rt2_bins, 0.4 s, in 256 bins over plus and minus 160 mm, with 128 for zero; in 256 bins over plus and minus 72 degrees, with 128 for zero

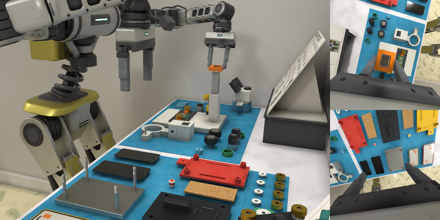R 380 -300 1037, 0 0 -100, 0 -100 0, 110. L 443 268 987, 0 -38 -93, -100 -1 0, 47. Base. Camera 723 -1021 1211, -34 89 -30, 93 36 1

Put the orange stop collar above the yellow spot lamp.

0 128 128 128 128 128 128 0 128 128 121 128 128 128 162 128 128 128
